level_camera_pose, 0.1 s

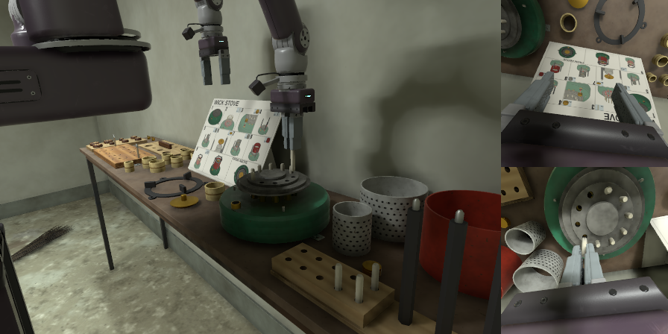R 88 160 715, -1 100 -1, -61 0 80, 9. L -106 14 1005, 1 100 -1, -60 1 80, 94. Base. Camera 352, -2 28 96, 100 6 0
R522540429499600499439500580009 L473504501501600499440501580094 B500500500

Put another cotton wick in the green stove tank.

R522544429500600499439500580000 L474504501
